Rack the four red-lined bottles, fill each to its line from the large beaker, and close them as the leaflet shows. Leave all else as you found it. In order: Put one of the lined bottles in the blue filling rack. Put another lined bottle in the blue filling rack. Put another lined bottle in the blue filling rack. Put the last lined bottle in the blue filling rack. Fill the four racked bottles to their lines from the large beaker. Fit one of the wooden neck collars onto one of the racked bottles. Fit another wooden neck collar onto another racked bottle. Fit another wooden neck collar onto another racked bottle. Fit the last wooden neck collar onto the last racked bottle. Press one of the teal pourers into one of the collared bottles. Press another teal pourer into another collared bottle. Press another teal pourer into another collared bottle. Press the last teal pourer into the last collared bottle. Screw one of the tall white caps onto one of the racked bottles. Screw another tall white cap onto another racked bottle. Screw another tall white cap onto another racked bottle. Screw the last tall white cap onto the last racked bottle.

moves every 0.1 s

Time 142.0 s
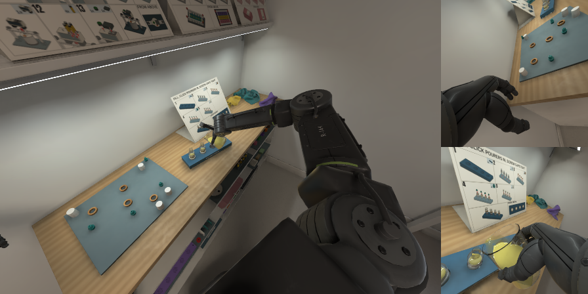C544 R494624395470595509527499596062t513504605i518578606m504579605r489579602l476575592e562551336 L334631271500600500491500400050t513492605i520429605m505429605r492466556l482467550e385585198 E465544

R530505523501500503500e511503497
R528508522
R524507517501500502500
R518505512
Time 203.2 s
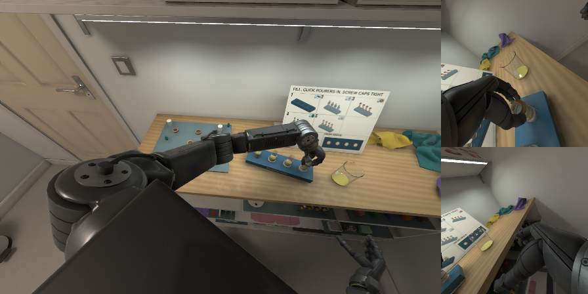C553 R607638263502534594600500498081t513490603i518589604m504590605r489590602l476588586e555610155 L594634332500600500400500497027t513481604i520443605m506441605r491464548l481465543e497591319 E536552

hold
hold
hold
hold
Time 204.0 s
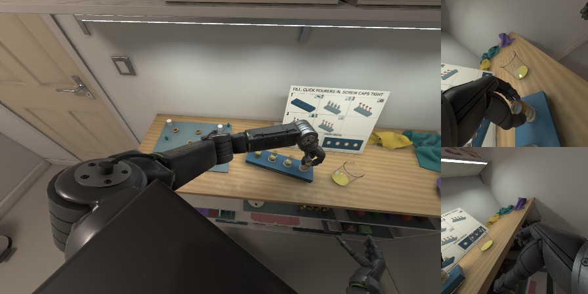C553 R607638263502534594600500498081t513490603i518589604m504590605r489590602l476588586e555610155 L594634332500600500400500497027t513481604i520443605m506441605r491464548l481465543e497591319 E536552

hold
hold
hold
hold
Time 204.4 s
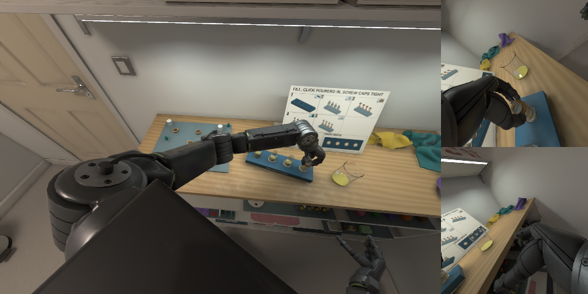C553 R607638263502534594600500498081t513490603i518589604m504590605r489590602l476588586e555610155 L594634332500600500400500497027t513481604i520443605m506441605r491464548l481465543e497591319 E536552

hold
hold
hold
hold
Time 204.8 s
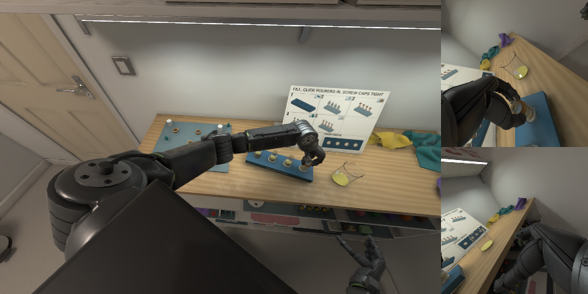C553 R607638263502534594600500498081t513490603i518589604m504590605r489590602l476588586e555610155 L594634332500600500400500497027t513481604i520443605m506441605r491464548l481465543e497591319 E536552

hold
hold
hold
hold
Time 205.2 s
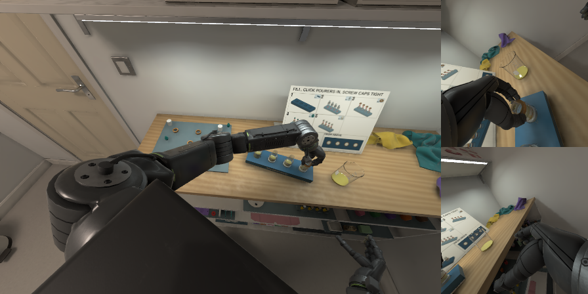C553 R607638263502534594600500498081t513490603i518589604m504590605r489590602l476588586e555610155 L594634332500600500400500497027t513481604i520443605m506441605r491464548l481465543e497591319 E536552

hold
hold
hold
hold
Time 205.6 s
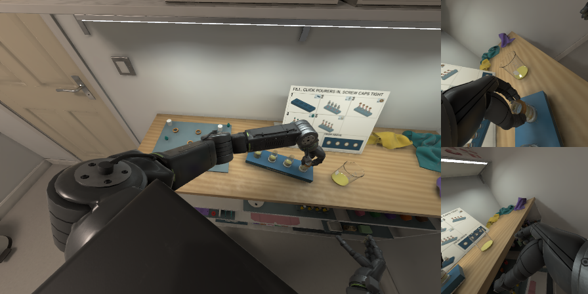C553 R607638263502534594600500498081t513490603i518589604m504590605r489590602l476588586e555610155 L594634332500600500400500497027t513481604i520443605m506441605r491464548l481465543e497591319 E536552

hold
hold
hold
hold
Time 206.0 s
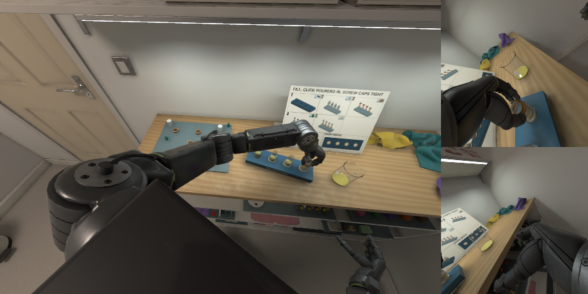C553 R607638263502534594600500498081t513490603i518589604m504590605r489590602l476588586e555610155 L594634332500600500400500497027t513481604i520443605m506441605r491464548l481465543e497591319 E536552

hold
hold
Lt501493499i499503500
L499498500t500497500i500501500m500502500
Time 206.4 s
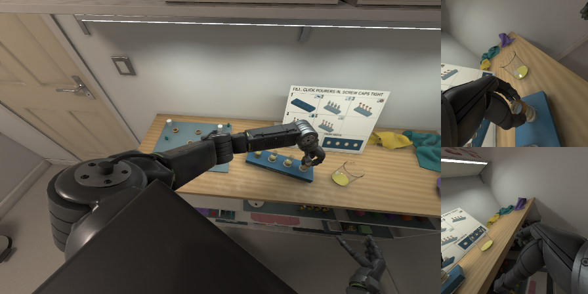C553 R607638263502534594600500498081t513490603i518589604m504590605r489590602l476588586e555610155 L594634332500600500400500497027t513481604i520443605m506441605r491464548l481465543e497591319 E536552

L499497500t500501500i500499500m500499500
L499494500t500501500
L499488499t500502500i500498500m500498500
L497480500t500502500i500497500m500497500
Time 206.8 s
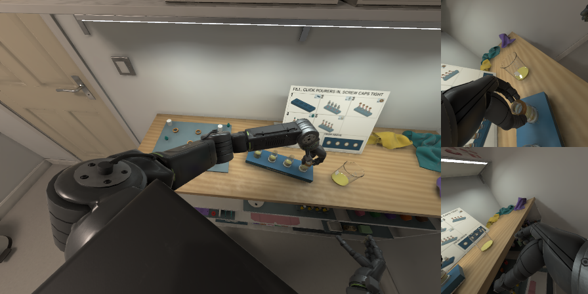C553 R607638263502534594600500498081t513490603i518589604m504590605r489590602l476588586e555610155 L594632332500600500400500497031t513484605i520441605m506439605r491464548l481465543e497591320 E536552

L491470503500499500500t500505500i500494500m500495500r500500501l500500501
L481463508500498500500t500505500i500492500m500494500r500500503l500501503
L466464516500496500500r500500503e470491523
L452471524500496500500r500502504l501502504
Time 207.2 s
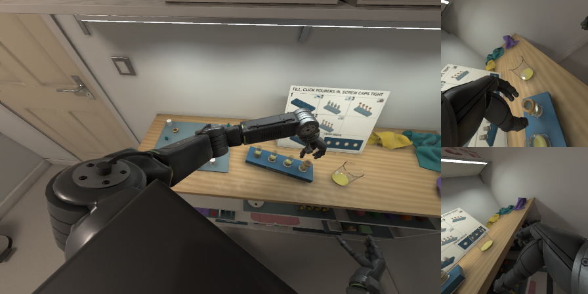C553 R607638263502534594600500498081t513490603i518589604m504590605r489590602l476588586e554610155 L590623334501600501400501495042t513488605i520434605m506433605r491464550l481466546e493588324 E536552

L441481529500495501500r500501503l501500502
L435490531499495501500l500500501
L433497532499495501500r500500502l500500501
L433502532499495501500l500501502
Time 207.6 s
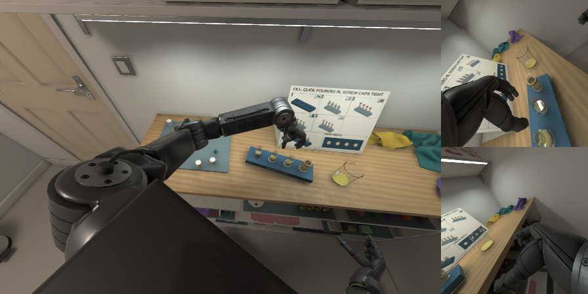C553 R608638263502534594600500498081t513490603i518589604m504590605r489590602l476588586e555610155 L570619344500600500401500489044t513489605i520433605m506433605r492466554l482467548e476588330 E536552

L433505532500495501500l501501502
L433506532500495500500r500500501
L433506532500495500500
L433506532500496500500r500501501
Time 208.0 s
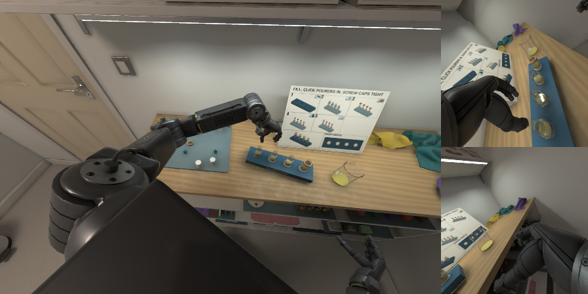C553 R608638263502534594600500498081t513490603i518589604m504590605r489590602l476588586e555610155 L550621354501600501401501484044t513489605i520433605m506433605r492466555l482467550e458589332 E536552

L433506532500496501500
L434506532500495501500
L434506532500495501500
L434505532500495500500
